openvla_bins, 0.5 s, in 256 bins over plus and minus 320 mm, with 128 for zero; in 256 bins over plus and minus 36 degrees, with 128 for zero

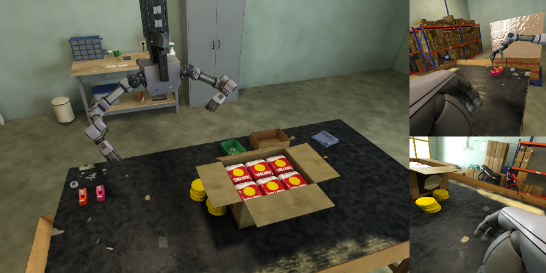R -559 129 1714, 43 62 65, 49 44 -75, 72, tips 14 4 124, 24 90 125, 5 90 125, -15 90 122, -36 87 110. L 35 -221 1987, -52 66 54, 44 -34 83, 48, tips 15 -15 124, 23 -78 125, 5 -78 125, -14 -78 122, -35 -79 110. Base. Camera 1340, 0 -81 -59

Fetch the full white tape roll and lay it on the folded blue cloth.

92 146 125 127 153 173 190 128 128 128 128 128 128 128 128 128 128 128 128 128 128 128 128 128 128 128 128 128 126 128 128 128 128 128 128 128 128 128 128 128 128 128 128 128 128 128 128
